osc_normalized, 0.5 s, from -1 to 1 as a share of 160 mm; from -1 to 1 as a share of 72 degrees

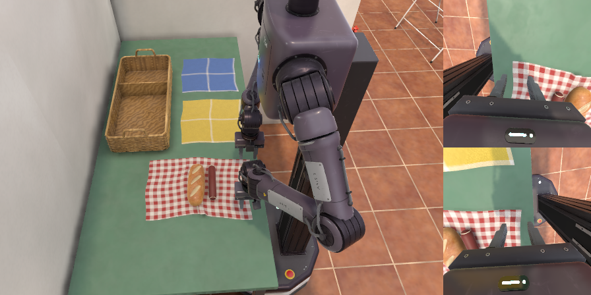R 135 -87 60, 0 0 -100, -100 3 0, 44. L 152 142 61, 0 0 -100, 100 -3 0, 44. Base. Camera 284 781 1149, -3 -64 -76, -100 5 0

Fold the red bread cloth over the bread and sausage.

[0.007, 0.000, -0.087, 0.000, 0.001, 0.010, 0.19, 0.001, 0.001, -0.092, 0.000, 0.000, 0.003, 0.20, 0.000, 0.000, 0.000]
